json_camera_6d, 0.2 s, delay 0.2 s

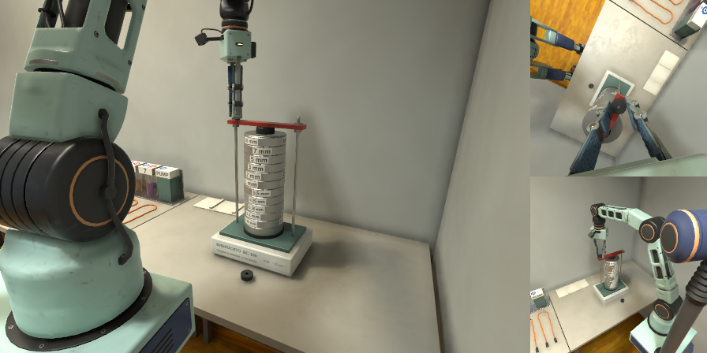R -79 -177 762, -2 95 30, -31 -30 90, 30. Base. Camera 465, 2 -95 -31
{"arm": {"position": [-0.079, -0.177, 0.762], "rotation": [-0.949, 0.073, -0.306, -0.313, -0.296, 0.902], "gripper": 0.030}, "base": [0.000, 0.000, 0.000]}

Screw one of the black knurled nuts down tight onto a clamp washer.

{"arm": {"position": [-0.078, -0.177, 0.763], "rotation": [-0.845, -0.174, 0.505, 0.534, -0.245, 0.809], "gripper": 0.020}, "base": [0.000, 0.000, 0.000]}
